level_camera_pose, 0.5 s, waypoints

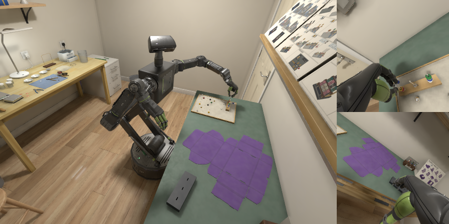R -31 584 682, 0 100 0, 89 0 -45, 96, tips 15 -12 123, 21 106 124, 4 106 125, -13 107 122, -28 104 102. L 611 733 1269, 1 100 0, -99 1 17, 8, tips 15 -35 124, 24 -58 125, 6 -58 125, -10 -41 58, -22 -41 52. Base. Camera 835, 4 60 80, 100 -6 0
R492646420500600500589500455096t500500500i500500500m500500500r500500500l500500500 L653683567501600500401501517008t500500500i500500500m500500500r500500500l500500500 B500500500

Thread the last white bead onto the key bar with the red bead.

L653687567501600500401501517000t501493498i500503499m500503499l501501501
